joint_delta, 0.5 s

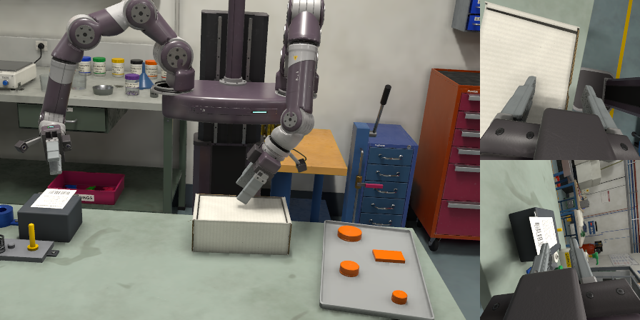R joints 74 40 59 67 -93 -77 -71, 367 -473 132, 94 25 -23, 24 -2 97, 30. L joints -8 56 -5 107 -121 -39 46, 446 10 108, -9 -53 -85, -100 3 9, 73. Torso joints 803. Base. Camera 1756 -102 657, -94 7 -34, 6 100 5

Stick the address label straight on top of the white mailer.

R456587511446566512453500 L551482466443430478620460 B500500500
